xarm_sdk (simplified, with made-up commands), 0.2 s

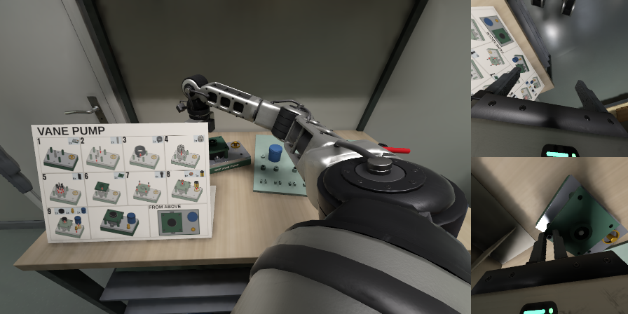R 495 -398 109, 0 0 -100, 30 -95 0, 14. L 402 39 288, 0 0 -100, 0 100 0, 110. Base. Head -52 36. Camera 94 -69 438, 50 -64 -59, -79 -62 0
right.set_servo_cartesian([495.3, -397.7, 108.9, -179.9, 0.0, 17.4])
right.set_gripper_position(112)
left.set_servo_cartesian([402.2, 38.9, 288.2, -180.0, 0.0, -180.0])
left.set_gripper_position(850)
base.move(0.0, 0.0, 0.0)
head.move(-52.0, 36.0)

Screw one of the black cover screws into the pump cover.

right.set_servo_cartesian([495.3, -397.7, 108.9, -179.9, 0.0, 47.4])
left.set_servo_cartesian([402.1, 38.6, 288.2, -180.0, 0.0, -180.0])
